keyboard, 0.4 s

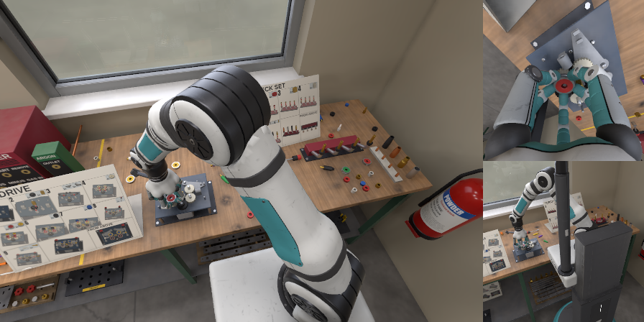R -254 735 392, 0 100 0, 95 0 31, 31, tips 0 -22 146, 23 -7 146, 14 20 146, -14 19 146, -22 -6 147. Base. Camera 1701, 0 80 61, 100 0 0

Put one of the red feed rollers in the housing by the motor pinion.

> z3 thumb 0 -9 3 index 10 -4 4 middle 5 10 4 ring -6 9 4 little -11 -5 4
